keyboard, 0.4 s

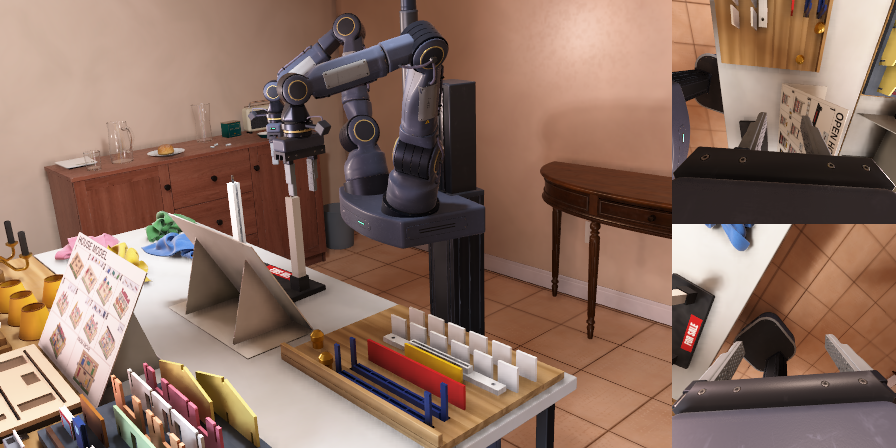R -220 440 2258, 0 100 0, 19 0 98, 110. L -101 366 1494, 0 100 0, -79 0 -62, 46. Base. Camera 737, -2 29 96, 100 7 0

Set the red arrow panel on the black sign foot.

L> d3 r5 s5
